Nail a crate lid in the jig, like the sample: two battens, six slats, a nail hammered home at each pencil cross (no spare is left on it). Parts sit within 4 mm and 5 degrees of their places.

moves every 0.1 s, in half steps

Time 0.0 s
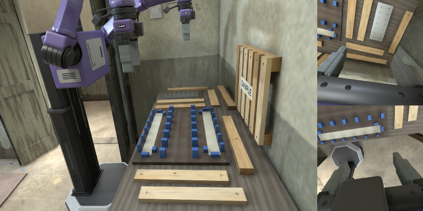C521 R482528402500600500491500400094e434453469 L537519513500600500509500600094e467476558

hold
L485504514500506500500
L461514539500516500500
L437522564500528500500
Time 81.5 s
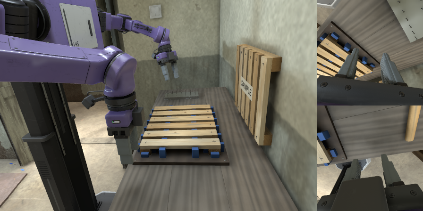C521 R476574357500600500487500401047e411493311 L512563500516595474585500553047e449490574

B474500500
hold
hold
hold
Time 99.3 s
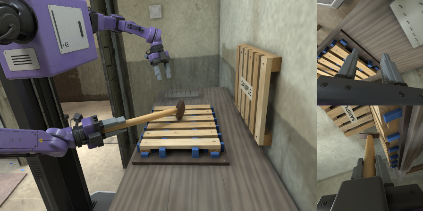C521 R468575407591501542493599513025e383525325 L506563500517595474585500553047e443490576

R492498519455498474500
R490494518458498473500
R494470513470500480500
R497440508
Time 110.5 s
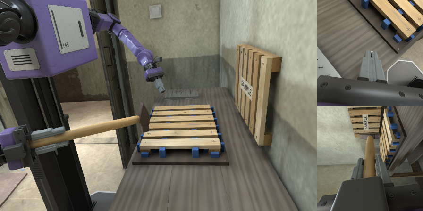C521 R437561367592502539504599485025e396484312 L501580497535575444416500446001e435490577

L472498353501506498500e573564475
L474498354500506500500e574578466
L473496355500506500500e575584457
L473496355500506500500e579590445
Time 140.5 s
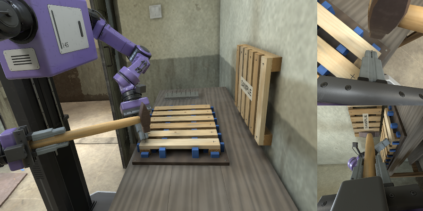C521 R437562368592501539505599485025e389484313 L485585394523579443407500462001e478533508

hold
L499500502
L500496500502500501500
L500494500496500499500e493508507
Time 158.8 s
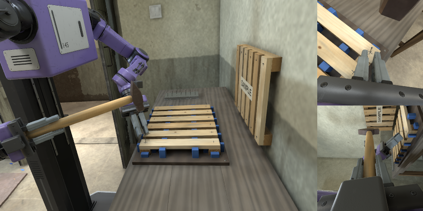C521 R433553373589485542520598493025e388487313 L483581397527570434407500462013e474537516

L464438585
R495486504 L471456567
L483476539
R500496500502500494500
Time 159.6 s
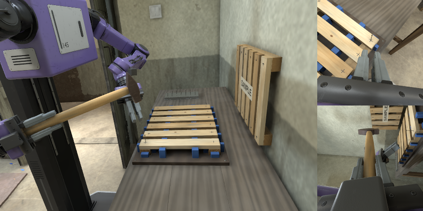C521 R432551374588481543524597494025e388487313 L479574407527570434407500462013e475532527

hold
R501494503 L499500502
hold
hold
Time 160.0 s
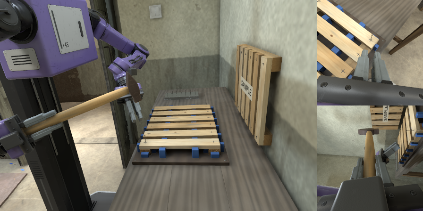C521 R432551374588481543524597494025e388486313 L479574407527570434407500462013e474532527

hold
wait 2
R507486505504500491500
R514476507505500489500
R513476509505500489500
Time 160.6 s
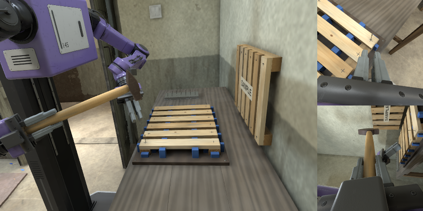C521 R433550374588479543525597495025e388486313 L479574408527570434407500462013e474532527

R508508506501500498500
R502638501485500536500
R495740497474500567500
R497626498487500533500
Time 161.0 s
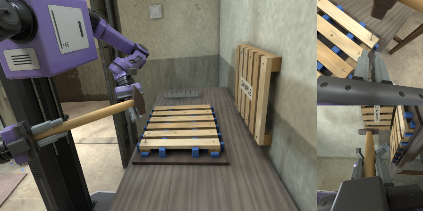C521 R434564375590495543511599489025e390493313 L479574408527570434407500462013e474532527

R500426500510500475500
R501342503518500456500
R501362506515500460500
L499500504
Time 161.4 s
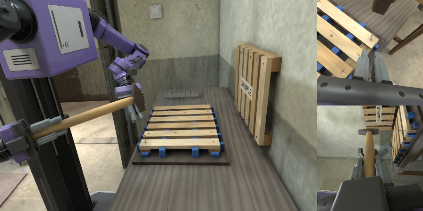C521 R434554375589484542521598493025e388488313 L479574408527570434407500462013e474532527

hold
hold
hold
hold
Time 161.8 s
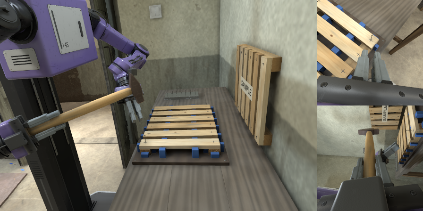C521 R434552375588481543523597495025e388488313 L479574407527570434407500462013e474532527

hold
R477478494507500490500 L511502544500498500500
R460464487512498486500 L522504585502496501500
R459462486 L532506623503492502500
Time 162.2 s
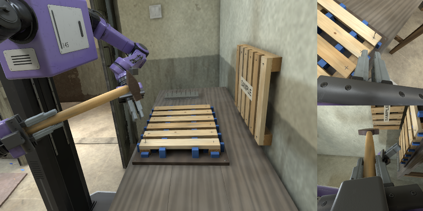C521 R431550374588478542526597497025e387487313 L480574412527570434408500461013e474531532

R479498495504498498500 L535504637505492503500e460448623
R525634510486500539500 L536506643505492503500
R554738517473500569500 L537506641505492503500
R527612506488502528500 L538506640506492502500
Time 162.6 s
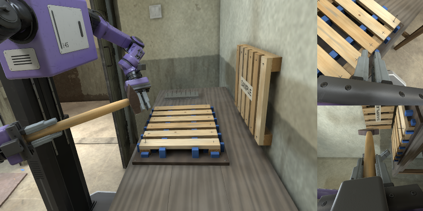C521 R432563374590493543511599493025e389492313 L486575434529572437410499457013e467522551

R480402491514500466500 L541506639506492502500
R454316486522500443500e467416502 L538506642506492502500
R466370496517500458500e480446501 L535504645505492503500
R514578512493500517500 L536506643505492503500
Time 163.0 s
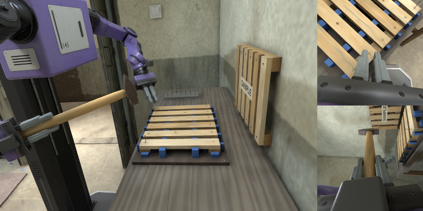C521 R429550373588478542525597498025e387487313 L492576457531575441411500454013e456508566

R549722517474500562500 L539506638505490503500
R529610503488500528500 L542508637505490503500
R480400491514500466500e484456502 L542506637505490503500e449448528
R453314487522500443500e464416502 L537506644503492502500e429442529
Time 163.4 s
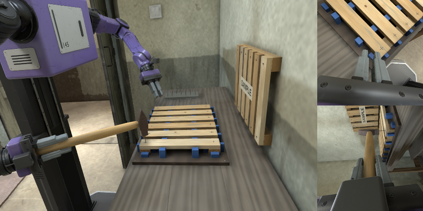C521 R433567373590496543508599492026e390494313 L498578478532577445414499449013e445496574

R466368496515500457500e478446500 L533502646503492502500e428452524
R515576510492500516500e499494502 L536502650503490502500e434454518
R552722516476500561500e564598498 L540506641505490503500
R533628505486500534500e529554496 L541508639505492503500
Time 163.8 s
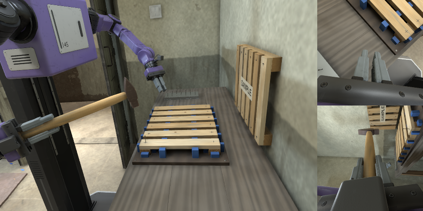C521 R431559374590488541516598494025e387491313 L503578500533578447416499445013e435489577

R491454496508498481500 L542504647506492502500
R460334492521498449500 L540502644504492501500
R461356497517500454500 L533508643504492501500
Re500476500 L529532628504492501500
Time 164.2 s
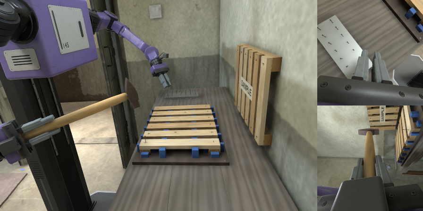C521 R429552373589480542524597497025e384487314 L510579523535580451419500442013e430485578

Re511490498 L528554601
Re517496497 L520552562503496502500
Re521500495 L511532534
Re521500495
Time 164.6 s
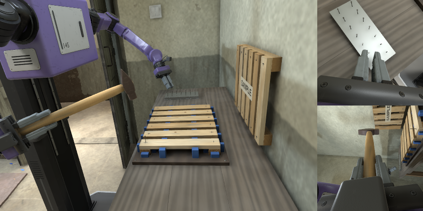C521 R429550373588478542525597498025e383486314 L514586536535581453420500440013e432487578

Re521500495
Re521500495 L499500502
Re521500495
R503496499e521500495
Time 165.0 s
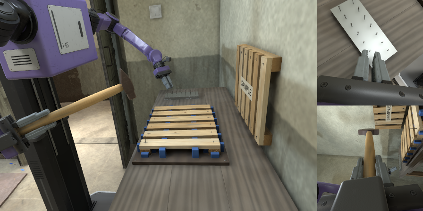C521 R428550373588478542526597498025e383486314 L513587536535581454421500439013e432488578

Re521500495
Re521500495 L499500502
hold
hold
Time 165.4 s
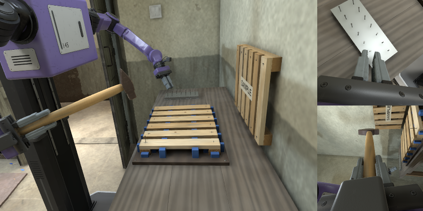C521 R428549373588478542526597498025e383486314 L513587536535581454421500439013e432488578

R491490499501500491500
R484486499501498488500
R481486499
R496514502498498499500
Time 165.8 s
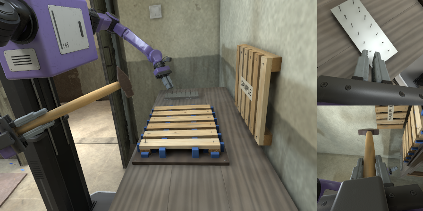C521 R427548373587475542528596498025e383486314 L514587536535581454421500439013e432488578

R541642514483500539500
R575740522471502567500
R537612510487502530500
R472402491513500467500e462456506
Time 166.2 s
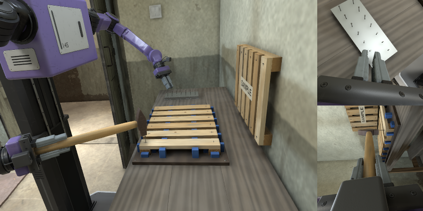C521 R434572375590499543506599488025e393498313 L513587536535581454421500439013e432488578

R439316483523498445500e420406511
R455370491517500458500e451440508
R518576512494500515500
R569720520476500561500e591604492
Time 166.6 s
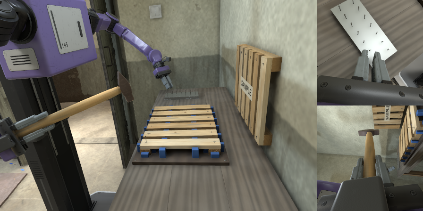C521 R427554373589481542523597495025e384489314 L513586537536581454421500439013e432487578

R542610507488500528500
R473400489514500466500
R437316486523500445500
R451366493517500458500
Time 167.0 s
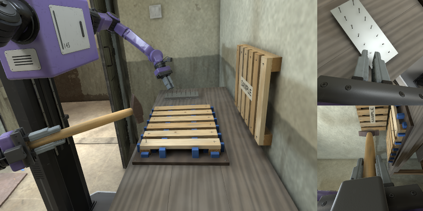C521 R430557372590485542519598494025e387490313 L514587536535582454421500439013e432488578

R518576512493500517500
R570720518474500562500
R540610505490500529500
R473402489513500467500
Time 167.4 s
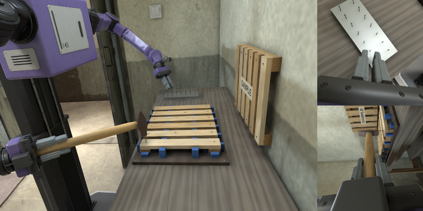C521 R435572374591499542507599489025e393499313 L514587536535582454421500439013e432488578

R435316485523500445500
R453368495515500457500
R518574512493500514500
R571720520474500562500
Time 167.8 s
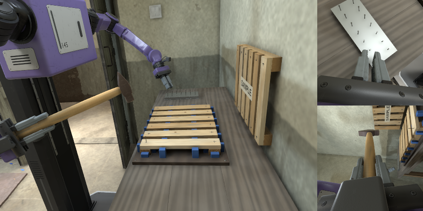C521 R427554373589480541524597495025e386490313 L513587537536581454421500439013e432488578

R544614506487500533500
R478412490512498472500
R439328487519498450500
R447352493517500454500e438428506
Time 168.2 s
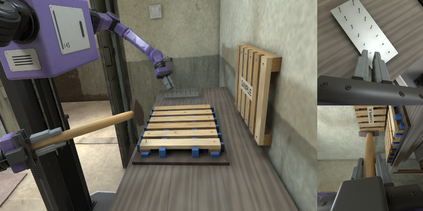C521 R430559372590487542517598493025e387491313 L514587536535582454421500439013e432488578

R473430501e481472504
Re494486501
Re503494499
Re507498497
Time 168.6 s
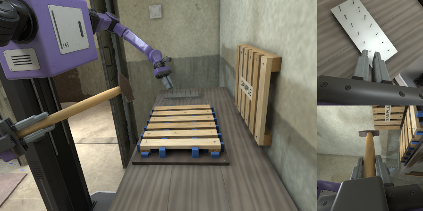C521 R427551372588478542526597497025e383487314 L514587536535582454421500439013e432488578

Re507500497
Re507500497
Re507500497
Re507500497
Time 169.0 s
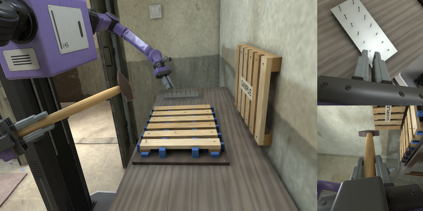C521 R427551373588477542526596496025e383487314 L513587537535581454421500439013e432488578

R502496497e507498497
Re506498499
Re506498499
Re507500497
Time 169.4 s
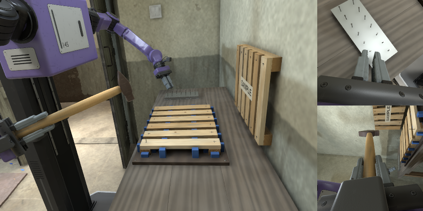C521 R427551372588477541526596496025e383487314 L513587537535581454421500439013e432487578

Re506500499
Re506500499
Re507500497
hold
hold
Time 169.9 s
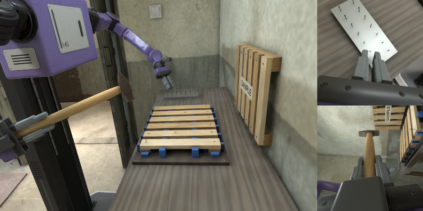C521 R427551372588477541526596496025e383487314 L513587536535581454421500439013e432487578

R497492501503500492500
R503512502501500498500
R540628513487502533500
R573738521472502566500
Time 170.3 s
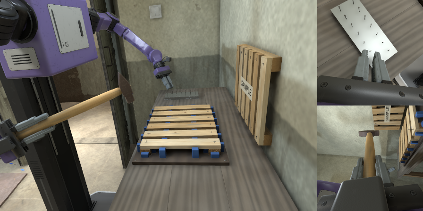C521 R428555372589481541523597495025e386490313 L513587536535581454421500439013e432487578

R541626511487500533500
R477412491511498469500
R438318484522498447500e392400506
R449352489516500455500e413422506
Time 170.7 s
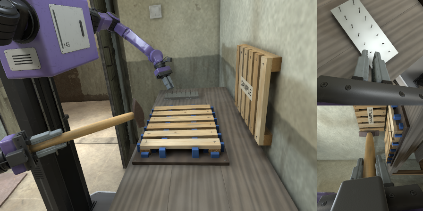C521 R431560372590487541518598493025e388492313 L514587536535582454421500439013e433487578

R508546510495500507500e533526498
R566718521476500561500e615602494
R553648512485502540500e578572492
R487436494511502476500e476470503
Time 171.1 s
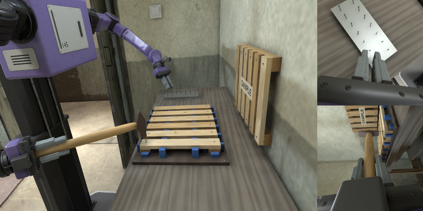C521 R435574374591499542507599488026e396500313 L513587536535581454421500439013e432487578

R438320484523500445500e411408507
R439330490e415412505
R495504507502500494500
R562702518479500556500e610598495
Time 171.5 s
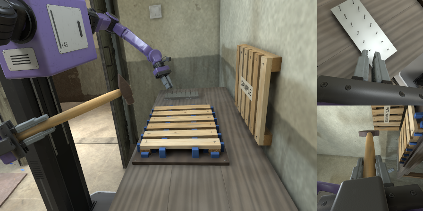C521 R427554372589478540526597495025e385490314 L513586537536581454421500439013e432487578

R561680513481500550500e594584494
R501480496505500489500
R441328487521502451500
R433320488517500454500
